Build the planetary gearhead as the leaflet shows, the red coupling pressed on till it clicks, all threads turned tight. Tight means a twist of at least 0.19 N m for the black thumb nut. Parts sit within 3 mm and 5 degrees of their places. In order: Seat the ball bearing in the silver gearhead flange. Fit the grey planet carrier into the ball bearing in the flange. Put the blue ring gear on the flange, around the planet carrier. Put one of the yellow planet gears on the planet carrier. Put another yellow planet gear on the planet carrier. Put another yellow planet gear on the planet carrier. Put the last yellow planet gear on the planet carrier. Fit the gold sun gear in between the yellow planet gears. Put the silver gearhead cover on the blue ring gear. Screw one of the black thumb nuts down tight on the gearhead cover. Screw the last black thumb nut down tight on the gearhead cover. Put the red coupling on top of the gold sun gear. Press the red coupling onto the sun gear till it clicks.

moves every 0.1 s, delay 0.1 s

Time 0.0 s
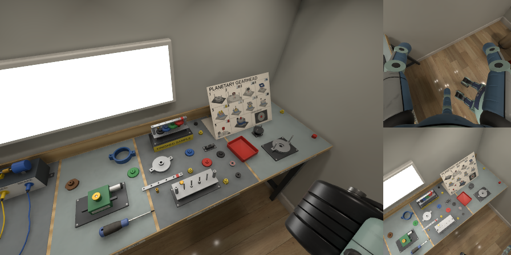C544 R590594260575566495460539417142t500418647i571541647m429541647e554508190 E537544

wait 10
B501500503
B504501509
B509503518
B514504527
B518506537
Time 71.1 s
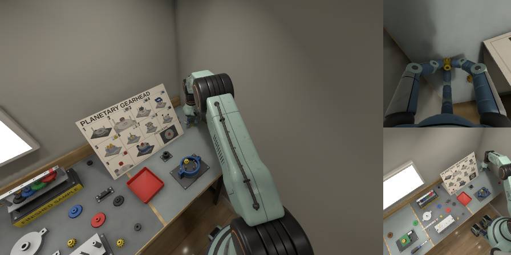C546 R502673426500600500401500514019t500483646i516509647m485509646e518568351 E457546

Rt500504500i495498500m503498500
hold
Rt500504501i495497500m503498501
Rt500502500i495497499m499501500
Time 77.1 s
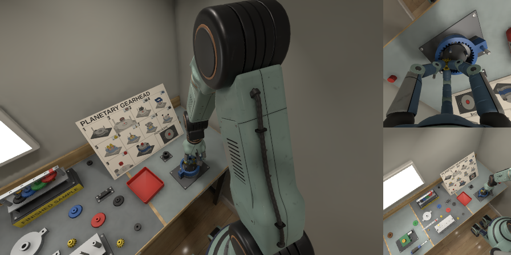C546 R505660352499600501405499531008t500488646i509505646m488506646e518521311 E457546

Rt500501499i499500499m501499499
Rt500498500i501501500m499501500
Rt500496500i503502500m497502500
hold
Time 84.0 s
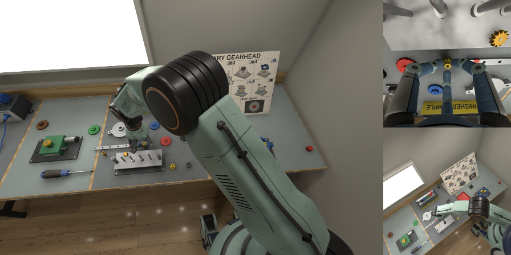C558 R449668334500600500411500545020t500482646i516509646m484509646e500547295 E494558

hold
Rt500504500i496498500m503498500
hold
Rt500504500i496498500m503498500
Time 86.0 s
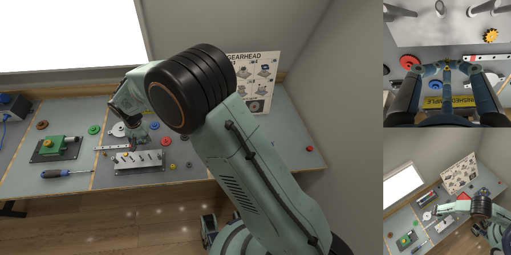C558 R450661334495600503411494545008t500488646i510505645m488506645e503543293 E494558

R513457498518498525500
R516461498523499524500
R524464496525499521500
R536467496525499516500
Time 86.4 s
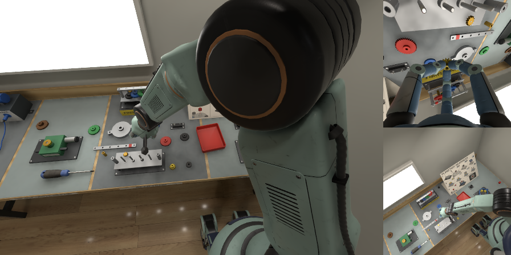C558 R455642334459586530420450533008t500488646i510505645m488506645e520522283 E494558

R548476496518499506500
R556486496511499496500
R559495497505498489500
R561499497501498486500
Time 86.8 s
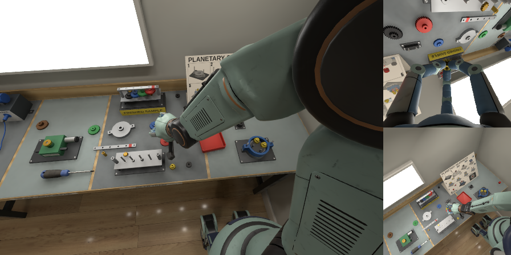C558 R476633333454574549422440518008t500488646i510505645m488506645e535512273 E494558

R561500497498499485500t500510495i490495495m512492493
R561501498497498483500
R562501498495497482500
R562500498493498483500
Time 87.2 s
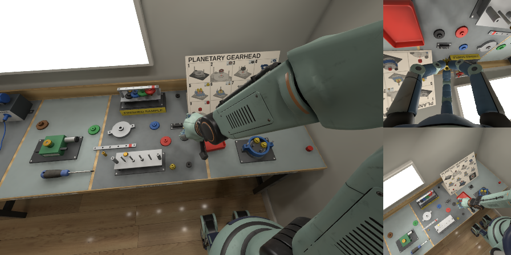C558 R503633331470584545410460515008t500488646i510505645m488506645e546507264 E494558

R564500499493498484500
R566500500494497485500
R567500499494497486500
R566500499492497486500
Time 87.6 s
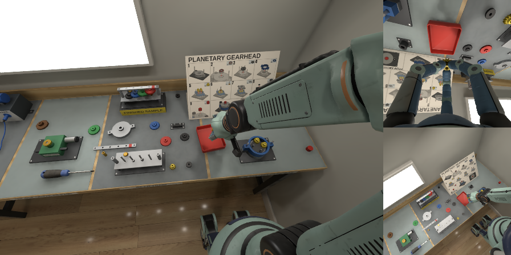C558 R530633329487592537403481513008t500488646i510505645m488506645e552505257 E494558

R566503499486497487500
R564507500480497489500
R558518500479497494500
R548528500481497498500
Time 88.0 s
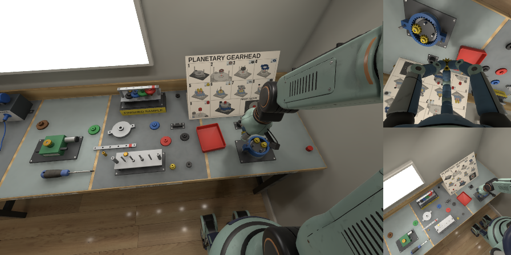C558 R557635328500599515400499510008t500488646i510505645m488506645e554506260 E494558

R530529500488498500500
R512524500495499500500
R503516500
R501510500499500499500i491495496
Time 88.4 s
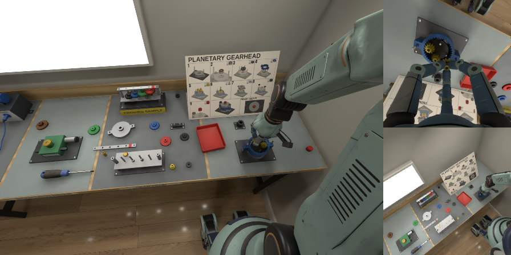C558 R568646327499600501400499507008t500488646i510505645m488506645e558512277 E494558

R501505500
hold
hold
R500500500
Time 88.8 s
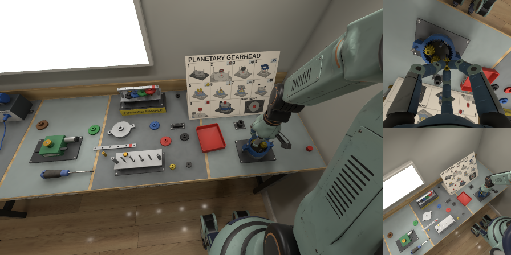C558 R568648327500600500400500507008t500488646i510505646m488506645e558513279 E494558

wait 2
R500503500499494500500
R501505499499488501500
R502506499499486501500
R502505499499487500500
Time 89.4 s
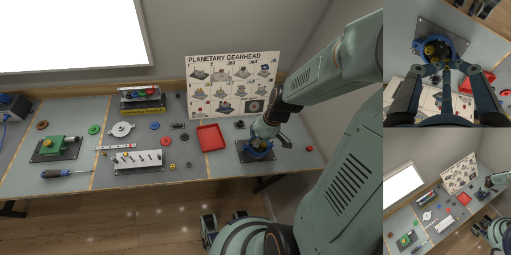C558 R568649327500600499400500498008t500488646i510505646m488506645e559513281 E494558

R501503500499492500500
R500501500
Rt499511494i491495495
hold
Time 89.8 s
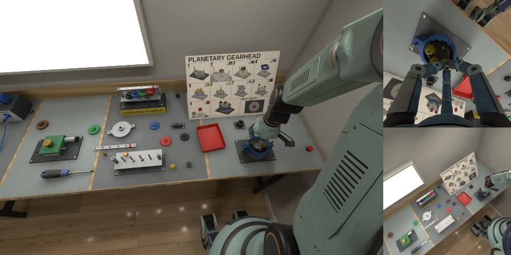C558 R569650326499600498401499485008t500488646i510505646m488506645e559514282 E494558

hold
R500500500500501500500
R500501500500502499500
R500502500500502499500
R499503500
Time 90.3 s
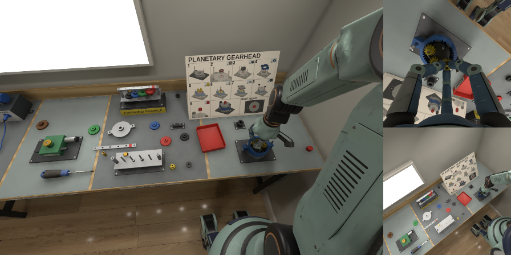C558 R569651326500600498401500487008t500488646i510505646m488506645e559514282 E494558

R499505500
R500505499
R500505500
R500505500
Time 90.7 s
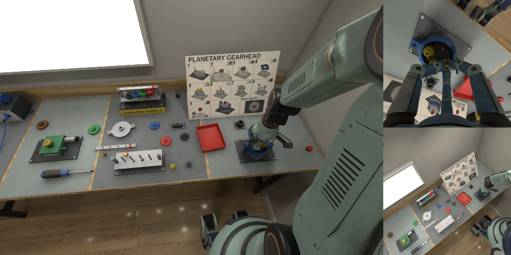C558 R569653326500600498401500488008t500488646i510505646m488506645e559515284 E494558

R500505500
R500505500
R500505500
R500505500
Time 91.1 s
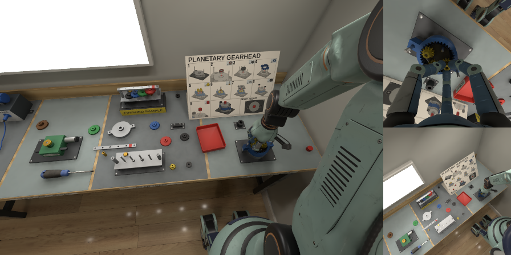C558 R569655326500600498401500488008t500488646i510505646m488506645e560516286 E494558

R500504500
R500503500
Rt499505498i496497498m507496497
Rt500499500i499500500m501500500
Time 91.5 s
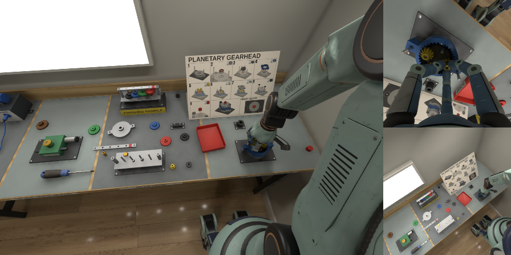C558 R569657326500600498401500488008t500488646i510505646m488506645e560517287 E494558

Rt500498500i502501500m498501500
Rt500497500i503502500m497502500
hold
hold
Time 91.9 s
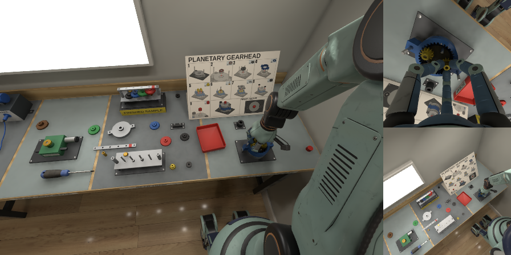C558 R569657326500600498401500488014t500485646i512506646m486507646e560517287 E494558

Rt500498500i503502500
Rt500498500
Rt500498500m500501500
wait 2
R500489500i500501500
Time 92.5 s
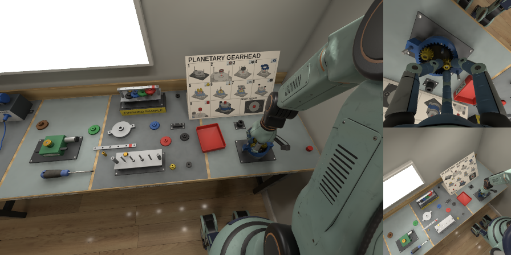C558 R569656326500600498401500488019t500482646i516508646m485508646e560517287 E494558

R498477501m499501500
R488472507504501500500
R475475514509502499500
R463483521518503500500t500503499i495497498m504498499
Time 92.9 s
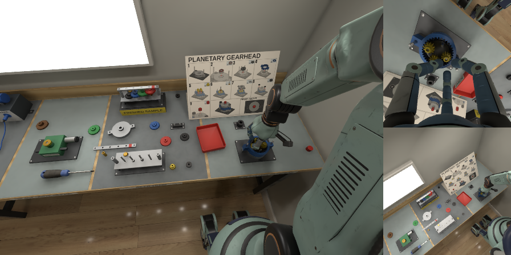C558 R566649328500600500401500488020t500482646i516509646m484509646e558513280 E494558

R456491525525503502500t500499500i501500500m499501500
R461497521523502504500t500503499i496497498m504498498
R471500517520501505500t500499501i502501501m499500501
R475501515519501506500
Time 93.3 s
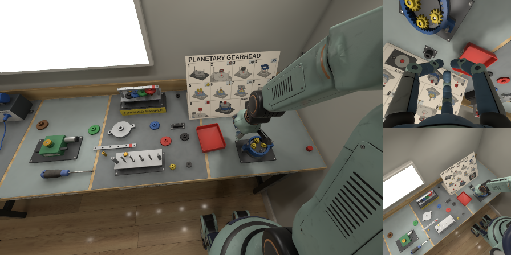C558 R550644338499595530400502493017t500483646i514508645m485509645e553510273 E494558

R468501515518502508500
R455501518518502512500
R447501518515501514500
R443501513509501515500
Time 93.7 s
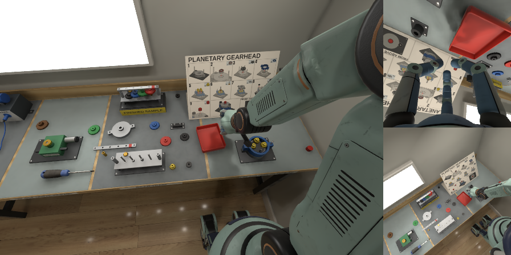C558 R536643346490583555400491495019t500483647i515509646m485509646e549512277 E494558

R444501502503500515500
R445501488498500514500
R450500474494500512500
R455500463489500510500
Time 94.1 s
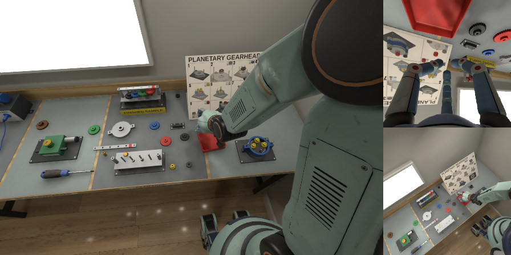C558 R511643347475576560404471496019t500483647i515509646m484509646e542515281 E494558

R463501457483500506500
R467501454477500501500
R471502457474500496500
R476505464474500491500
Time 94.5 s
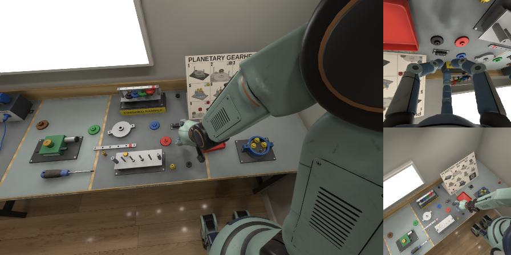C558 R494644329468585542407463505019t500483647i515509646m485509646e538512274 E494558

R479508469475501488500
R479519470479502484500
R479532471483502481500
R487533481490502485500
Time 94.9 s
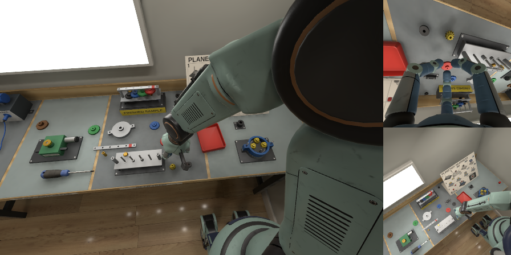C558 R485648314485598510403484517019t500483647i515509646m485509646e530515276 E494558

R495527492495501493500
R500517498498500498500
R500510500
hold
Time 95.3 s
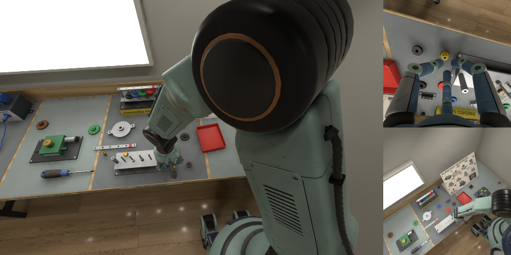C558 R482660308500600500402500519019t500483647i515509646m485509646e519523283 E494558

hold
R501500500
hold
hold
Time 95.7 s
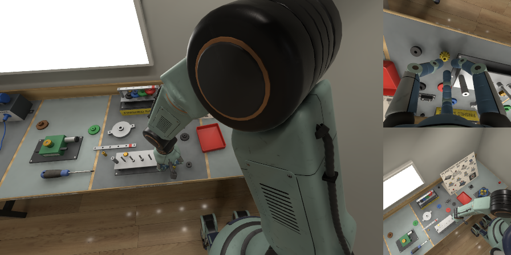C558 R482661308500600500402500519019t500483647i515509646m485509646e518523283 E494558

R503507499500502500500
R506515498500503500500
R505517499
R501516500
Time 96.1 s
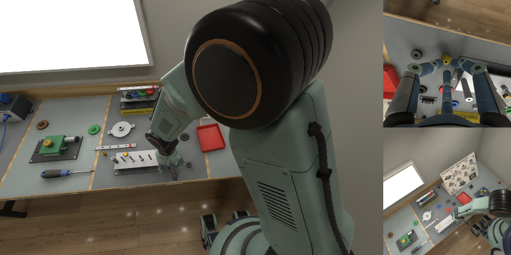C558 R483664308500600500402500521019t500483647i515509646m485509646e517525285 E494558

R500510500
hold
hold
Rt500505500i496498500m504498500
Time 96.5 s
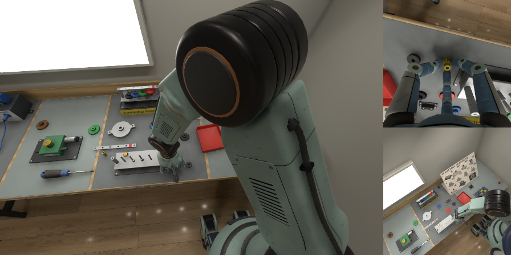C558 R484669308500600500402500522019t500483647i515509646m485509646e515528287 E494558

hold
Rt500505500i496498500m504498500
Rt500506500i496497500m501500500
Ri500499500
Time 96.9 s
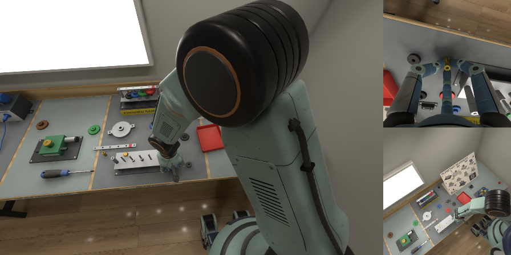C558 R484668308500600500402500522013t500487647i513508647m487508647e515527287 E494558

Rt500504497i495497497m506497497
Rt500507495i489493494m511493494
Rt500511493i485490491m516491491
Ri485491491
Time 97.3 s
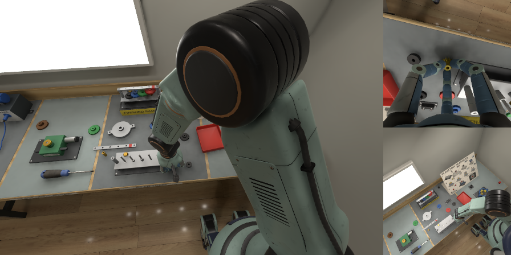C558 R484668308500600500402500522012t500488646i513508647m487507647e515527287 E494558

Rm515491491
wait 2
R501488500500501500500
R501473501501504502500
R503458505504509510500
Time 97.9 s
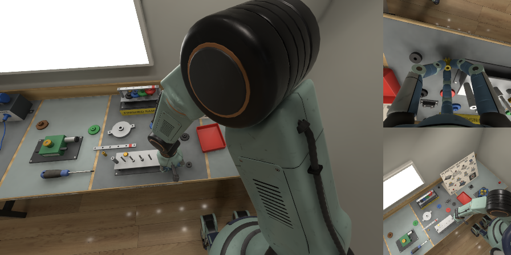C558 R484664308499600500403499523012t500489646i513508647m487507647e517526286 E494558

R505452511507513518500
R507456519513514521500
R509467526518515521500
R509479531520516520500
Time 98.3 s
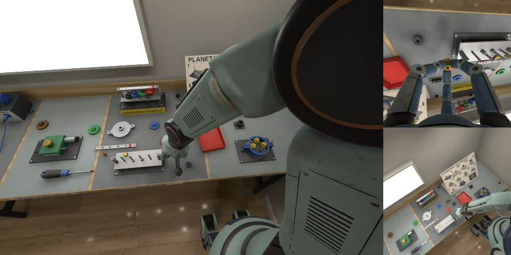C558 R485646315475595518413469538012t500489646i513508647m487507647e532513274 E494558

R510487537520517519500
R514493546514520516500
R518498552507523513500
R524501552502524511500
